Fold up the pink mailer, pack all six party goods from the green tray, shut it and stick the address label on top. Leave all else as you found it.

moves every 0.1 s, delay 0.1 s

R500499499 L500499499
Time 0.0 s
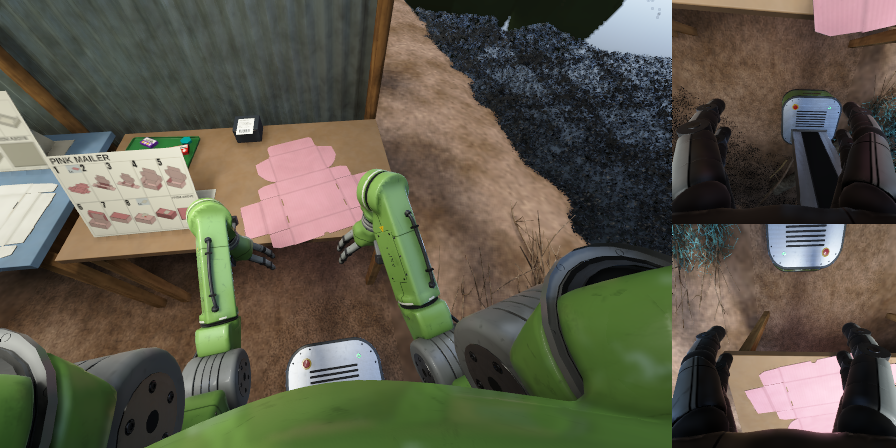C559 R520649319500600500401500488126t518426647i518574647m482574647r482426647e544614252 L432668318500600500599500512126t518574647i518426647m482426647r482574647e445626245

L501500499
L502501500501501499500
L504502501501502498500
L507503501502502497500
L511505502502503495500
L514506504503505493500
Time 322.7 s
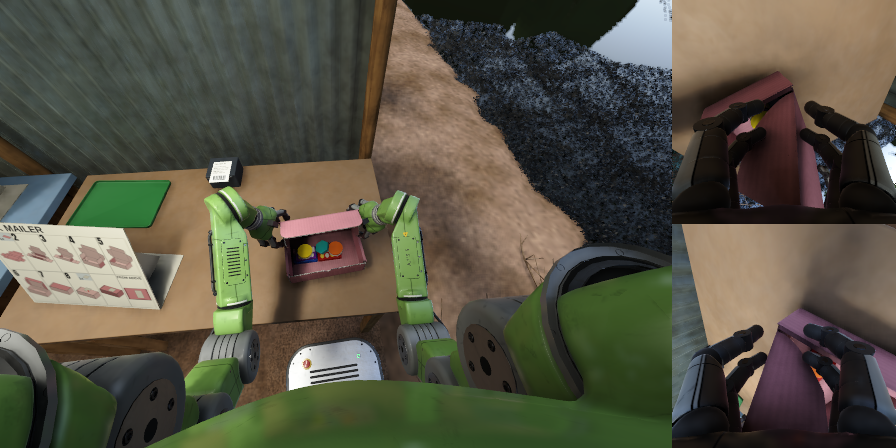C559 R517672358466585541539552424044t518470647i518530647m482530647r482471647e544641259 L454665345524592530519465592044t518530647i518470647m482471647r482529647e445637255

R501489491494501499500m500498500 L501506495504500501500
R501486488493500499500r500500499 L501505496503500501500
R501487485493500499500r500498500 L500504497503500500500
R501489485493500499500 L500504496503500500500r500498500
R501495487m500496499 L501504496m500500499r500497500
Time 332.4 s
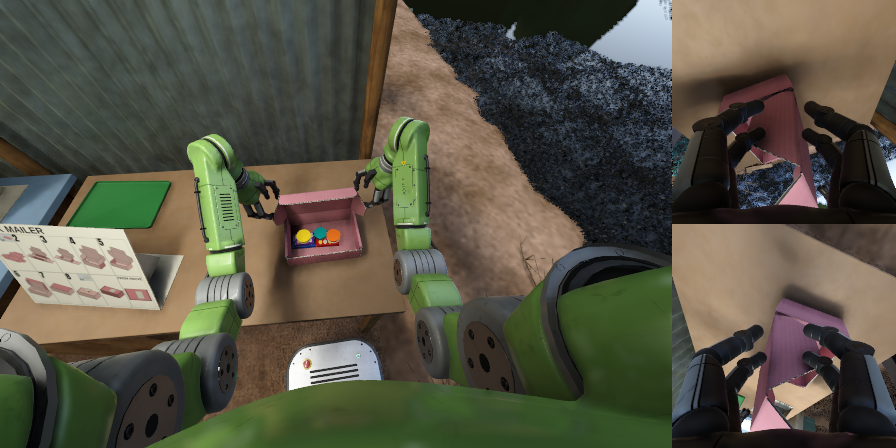C559 R523652370472595510541521411044t518470647i518530647m482530647r482470647e543625294 L447652360525595516518479596043t518530646i518470646m482470646r482531646e440627282

R486499494 L515499499
R487500496 L513499500
R492501495503500501500 L509501497503500500500m500501500
R497504490508500502500 L505504491508500500500
R501506485512500502500m500498500 L503506485512500501500
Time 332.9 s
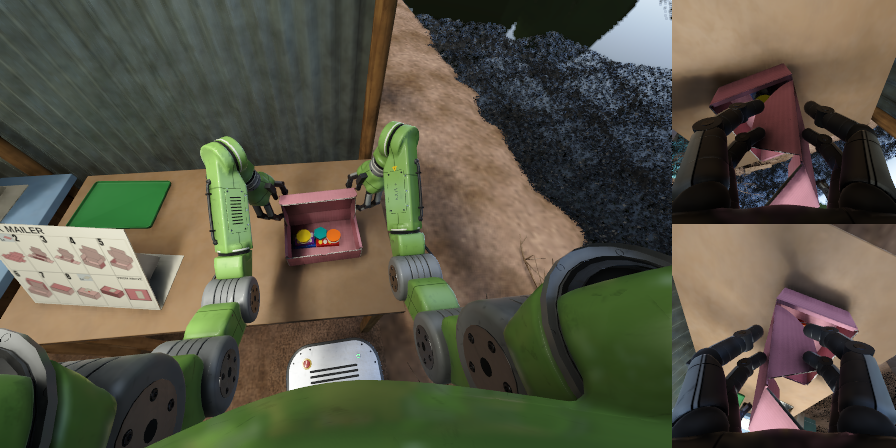C559 R517652368471595513541524412044t518470647i518530647m482531647r482470647e541627292 L453653360524595519518476595043t518530646i518470646m482469647r482531646e443629281

R502508483514500502500 L502508483514500502500
R502509484515500502500m500498499r500500499 L502510484515500502500
R502511486514500502500 L502511486514500502500
R501513489510500502500 L502513489510500501500
R501515492 L502515492505500500500r500499500
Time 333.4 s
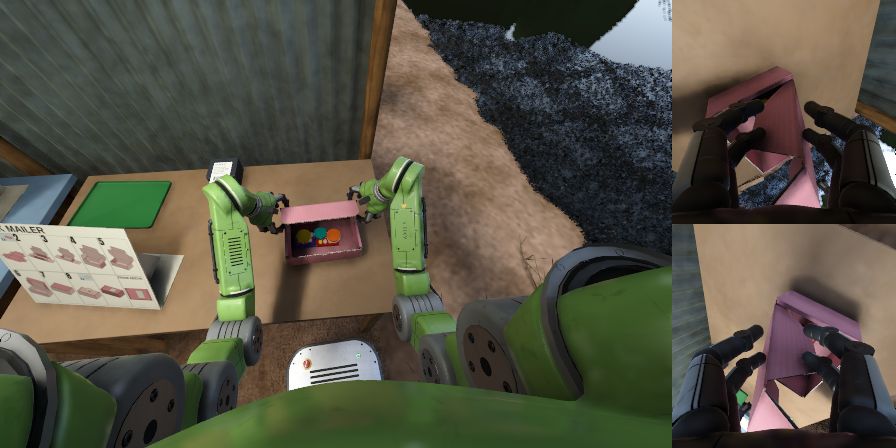C559 R518657362468588535540546421044t518470647i518530647m482529646r482469646e543638274 L454657354522588542519454587043t518530646i518470646m482470646r482531646e445639263

R501512495r500501500 L501512495
R500506498500500500500 Lr500498500
Rm500500501r500502500 L500502499
hold
Rm500500501 Lr500497500
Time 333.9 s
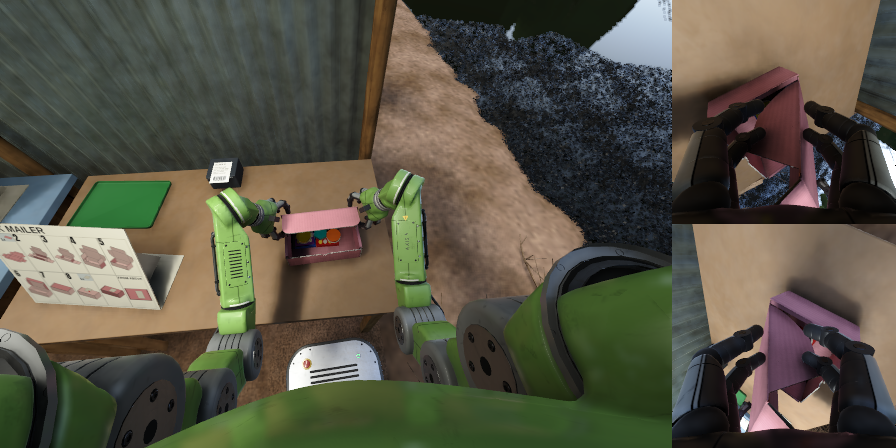C559 R518661360468587537540548422044t518470647i518530647m482530646r482469646e543640268 L454661352522587544519452586043t518530646i518470646m482470646r482531646e445642256

R500504497r500502500 L500504497
R500511494501500500500 L500510494501499500500r500496500
R500515493 L500515493
R501516494 L501516494
R501515496 L501516495r500497500
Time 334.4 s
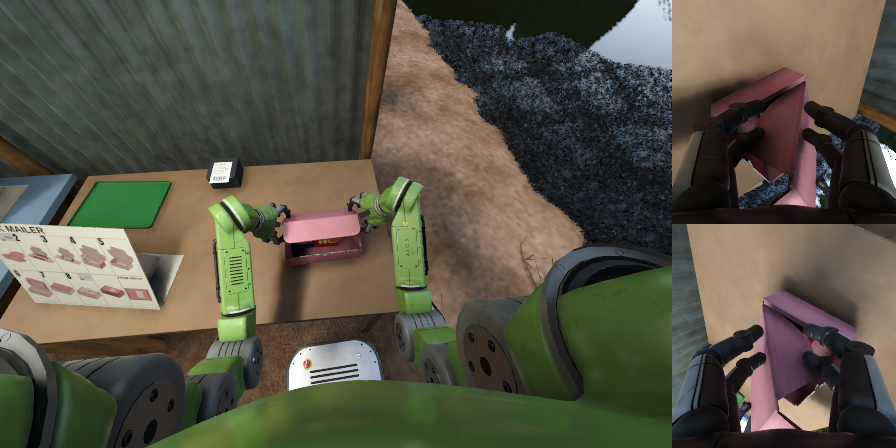C559 R518665358468587537540548422044t518470647i518530647m482531647r482470647e543641265 L454665350522587545519451585043t518530646i518470646m482469647r482530647e445643253

R500515498r500502500 L500515497m500502500
R500513498m500498499 L500514498m500503500
R500512499m500497499 L500513499r500496500
R500508499r500502500 L500508499
L500504500m500504500
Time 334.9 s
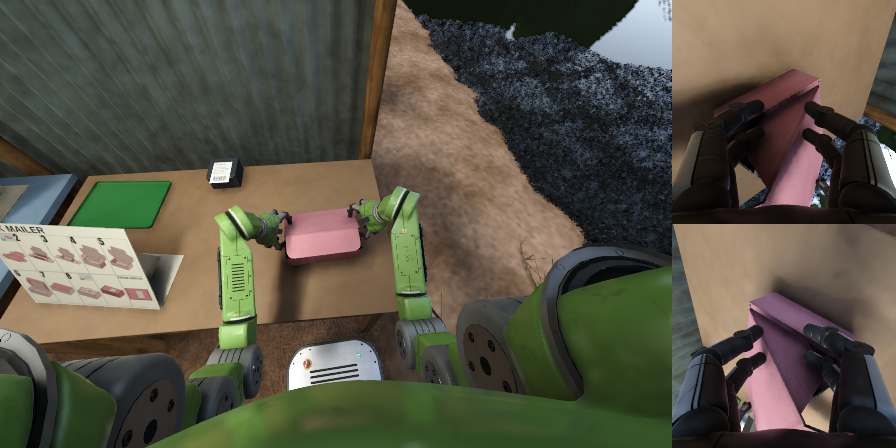C559 R518672358468587537540548422044t518470647i518530647m482532647r482470647e544643262 L454672349522587545518451585043t518530646i518470646m482468647r482531647e446644249

Rm500496499
Lm500505499
Rm500496499 L500500500t500502500i500499500m500504499r500497500
Rm500496500 L489493500t500505500i500495500m500499499r500502500
Rm500495500 L475482499t500505500m500498499
L471474495497497502500m500497499r500503500
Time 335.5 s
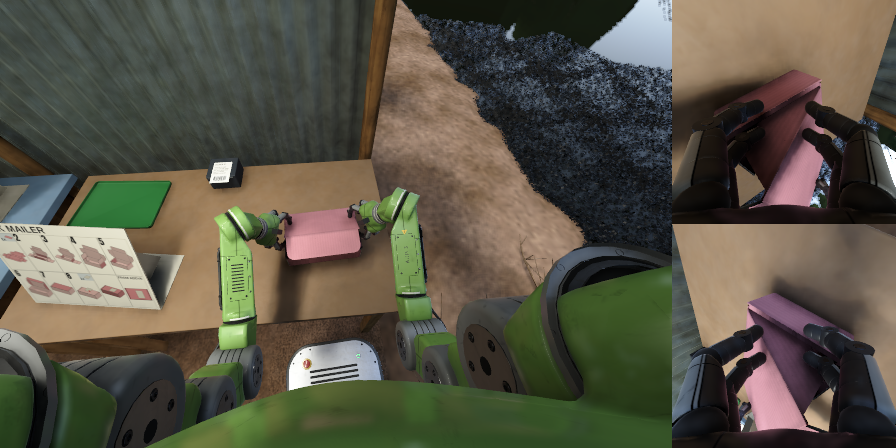C559 R518672358468587537540549422044t518470647i518530647m482531646r482470647e544643261 L453672349522587545519451585047t518532646i518469646m482469647r482531647e445644249

Rr500503500 L478473488492493503500m500497500r500503500
L490475483488490504500
L499477481486488505500r500502500
Rm500497499 L503480481485488505500
L504481482486488505500m500499500
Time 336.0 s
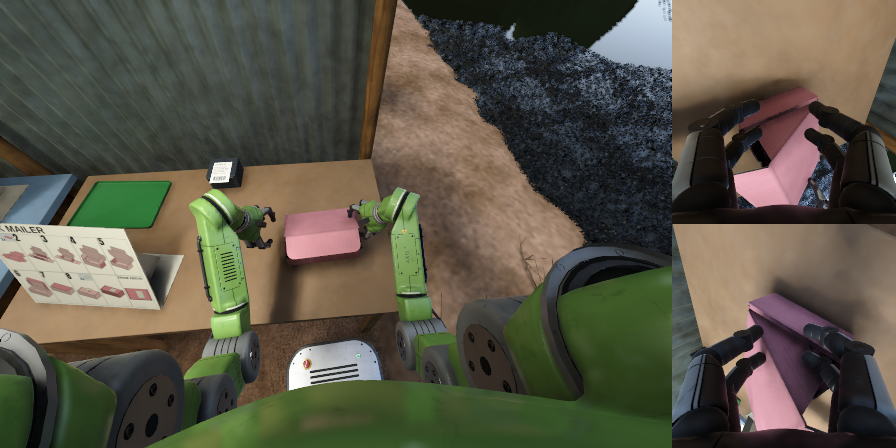C559 R518672357468587537540549422044t518470647i518530647m482529647r482469647e544643261 L444660343512593534509465593053t518535646i518465646m482466646r482534647e444641256

L505482484487488504500
L506483485487489504500
Rr500504500 L512485487488490503500
Rm500498500 L528489491491493503500
L543493498495496502500
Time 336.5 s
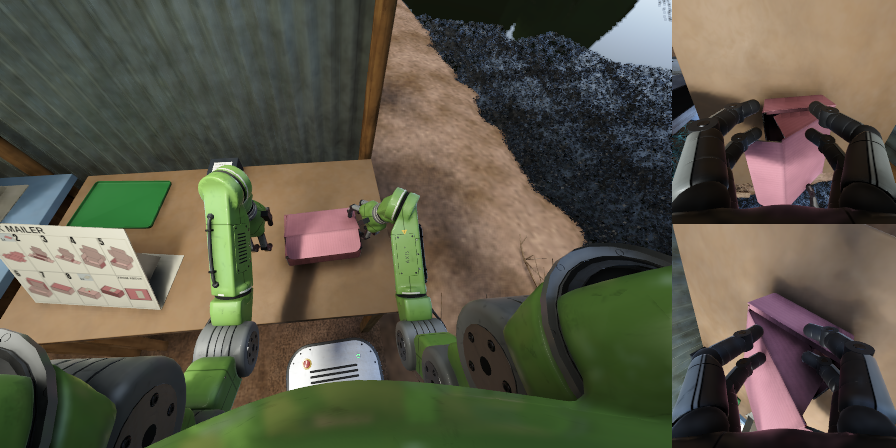C559 R518672357467587537540549422044t518470647i518530647m482529646r482469647e544643261 L446652334500599513492487599053t518535646i518465646m482465646r482535647e446627259

L552497503498498501500e513488508
Re500499500 L554500507e514490509
Rr500504499 L554501507e515491511
Re500501500 L552503506e516492511
Rm500498499 L546507505e515496510
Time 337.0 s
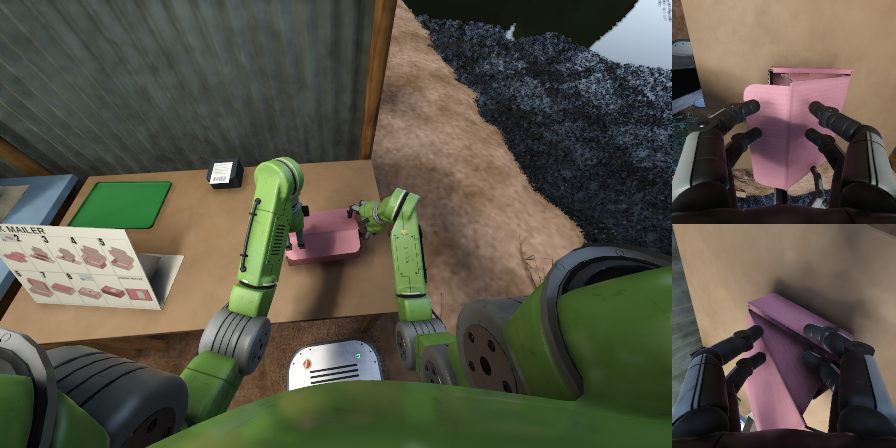C559 R518673357467587537540548422044t518470647i518530647m482529647r482470647e544643261 L471651335497600508488492599053t518535646i518465646m482465646r482535647e453619262

Rr500504499 L534514504e511502506
Rm500499500e500501500 L517519502e505510502
Rm500499500r500505500 L505519501
L499511499
hold
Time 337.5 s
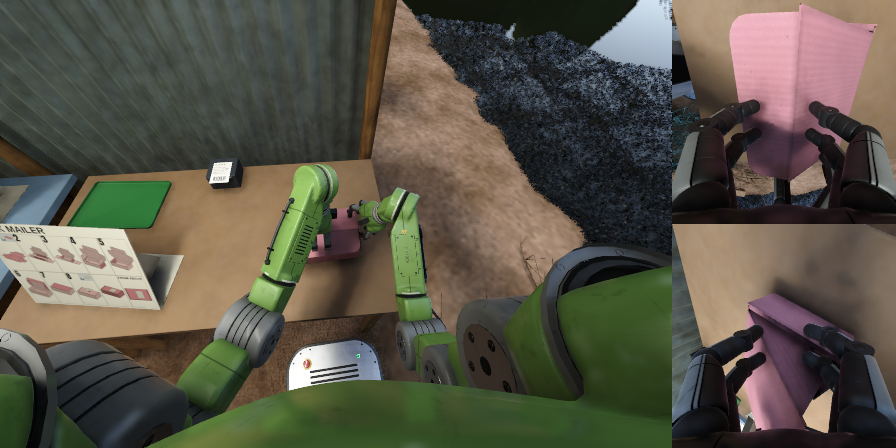C559 R518673357467587537540549422044t518470647i518530647m482530646r482469646e543643261 L486658337497600508488492599053t518535646i518465646m482465646r482535647e458620265

hold
hold
Rr500505499
R500500500
R511493503m500499500
R525483509
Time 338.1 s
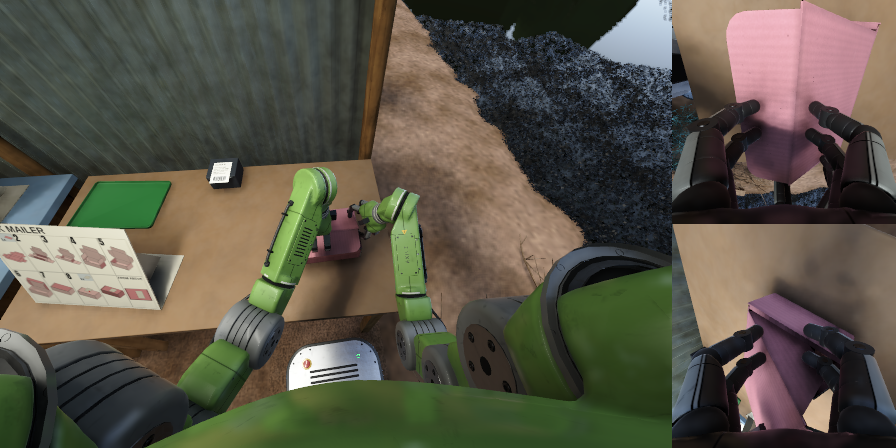C559 R518673357467587537540549422044t518470647i518530647m482530646r482470647e544643261 L486659337498600509488491599053t518535646i518465646m482465646r482535647e458621265

R532479520499503499500 L500500500
R530482530497506499500m500501500r500498500
R523487540495510498500m500501500r500496501
R516492546494514497500
R508495534496511497500
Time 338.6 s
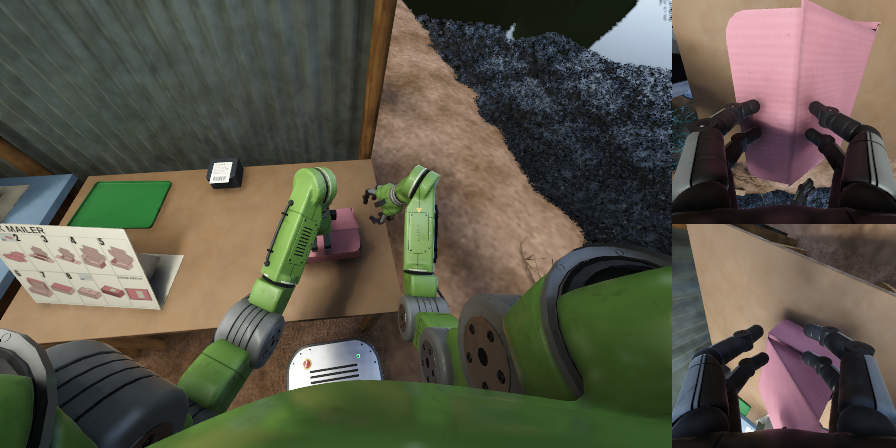C559 R532665370471589536534545417044t518470647i518530647m482530646r482472646e546639276 L486659337498600509488491599053t518535646i518465646m482465646r482535647e458621265

Lm500501501
R500498500
hold
Lm500501500
hold
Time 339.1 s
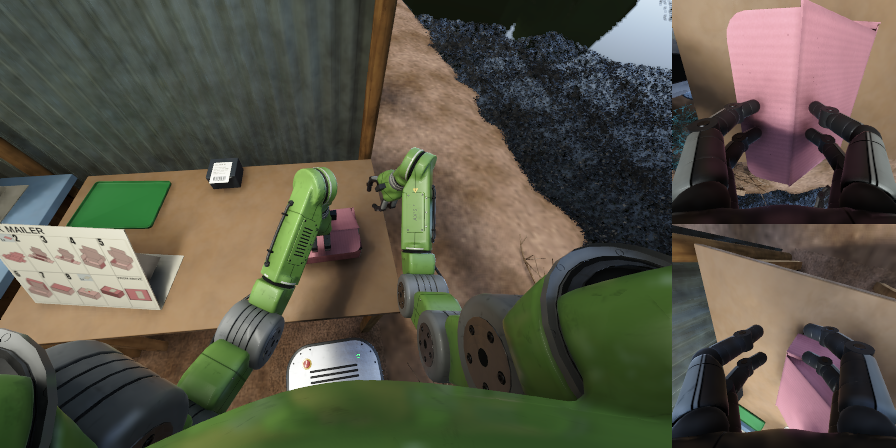C559 R535664378477591535527541413044t518470647i518530647m482530646r482470647e546636284 L486659337498600509488491599054t518535646i518465646m482465647r482535647e458621264

hold
R498501500 Lm500500499
hold
hold
hold
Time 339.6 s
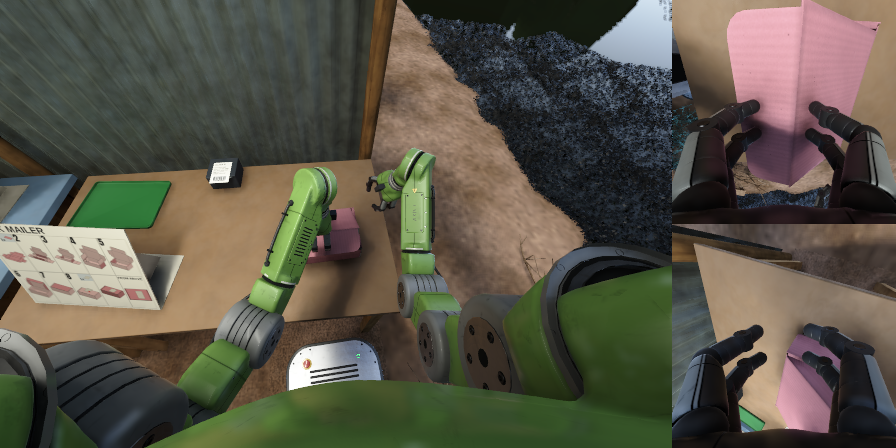C559 R534664378477591535527541413044t518470647i518530647m482530646r482470647e546636284 L486659337498600508488491599054t518535646i518465646m482465646r482535647e458621264

R490500518499503499500t500496500i500504500m500504500r500495500
R480502537497506499500t500490500i500510500m500510500r500490500
R474503548497507498500t500486500i500515500m500515500r500485500
R473504546497507498500t500483500i500518500m500517500r500483500 L499500500
R467502540498507499500t500483500i500518500m500518500r500482500 Lm500500501
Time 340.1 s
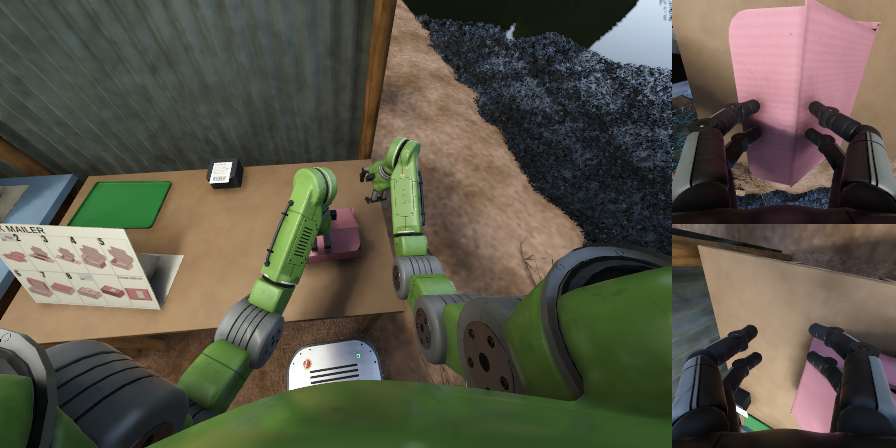C559 R528666391480592533522537410062t518461647i518538647m482539647r482461647e543630296 L486659337498600509488491599054t518535646i518465646m482465646r482535647e458621265

R461501530499507499500t500483500i500518500m500518500r500482500
R454501514499505499500t500482500i500518500m500518500r500482500
R449501500500503499500t500483499i500518499m500518499r500482499
R447502492500502500500t500490500i500513499m500513499r500487499
R451505490500502500500t500495500
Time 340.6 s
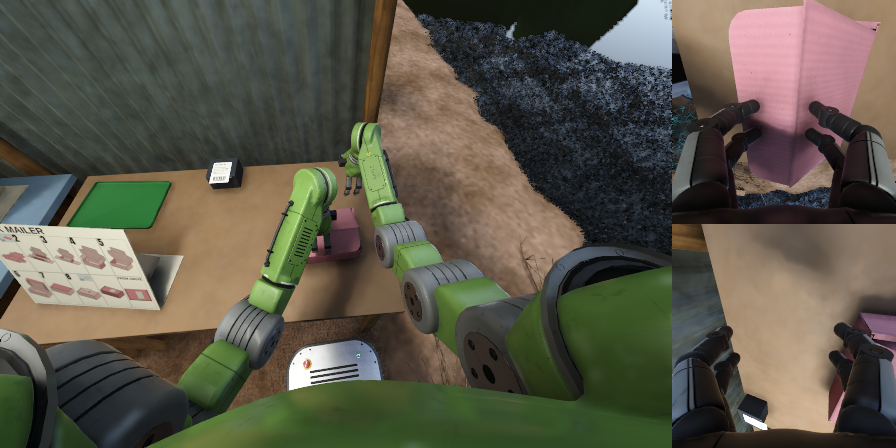C559 R508668403485594531514533407120t518432647i518567647m482567647r482433647e532620308 L486659337498600509488491599054t518535646i518465646m482465647r482535647e458621264

R466514488t500497500m500502500
R482524486t500499500
R495524485
R501517487
R502508492 Lm500501499
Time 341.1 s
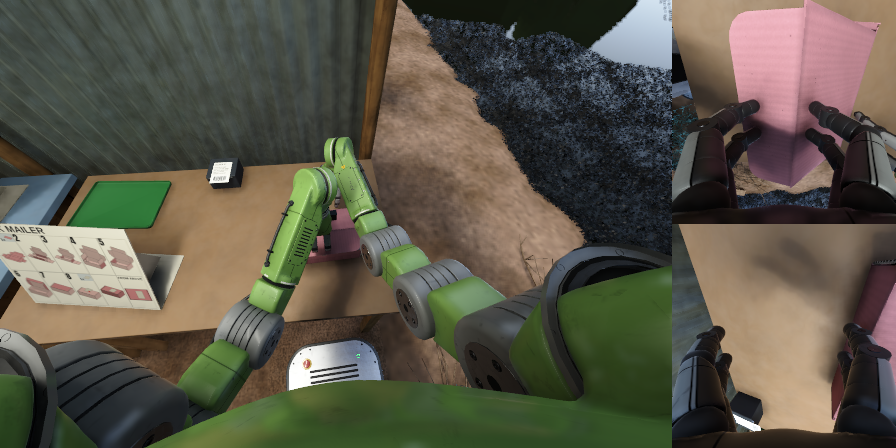C559 R493676397486594531512533406126t518426647i518574646m482574646r482426646e526622305 L486659337498600509488491599054t518535646i518465646m482465647r482535647e458621264

R501503496
hold
R500500498m500502500
L500500499501500500500
Rm500503499 L499503500503500500500
Rm500503499 L499506500506500501500
